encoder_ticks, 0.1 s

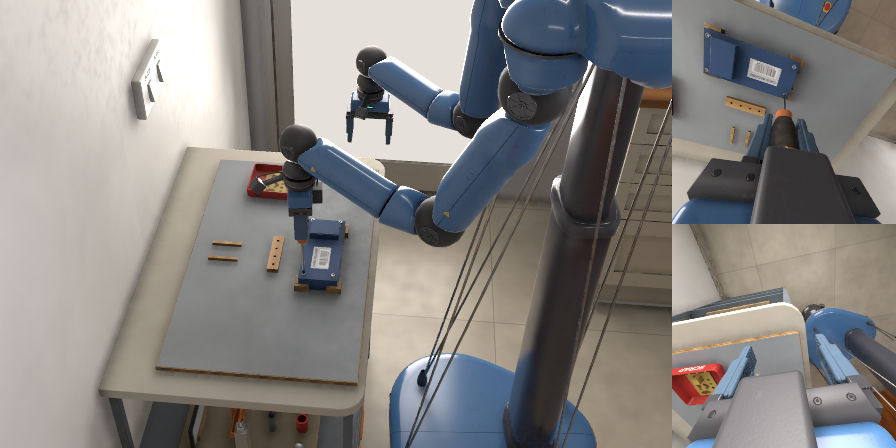R joints 46 -4 100 0 -96 49, 311 -453 102, 0 0 -100, -100 8 0, 86. L joints -30 16 92 0 -107 -146, 465 -10 189, 0 0 -100, -6 100 0, 33. Torso joints 829. Base. Camera 376 1392 1468, 1 -74 -67, -100 -1 0
2568,2004,3184,2048,955,2606,86,1702,2225,3091,2047,825,382,33,829,0,0,2048

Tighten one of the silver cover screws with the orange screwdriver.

2568,2005,3184,2048,955,2606,86,1703,2225,3091,2049,826,130,0,829,0,0,2048
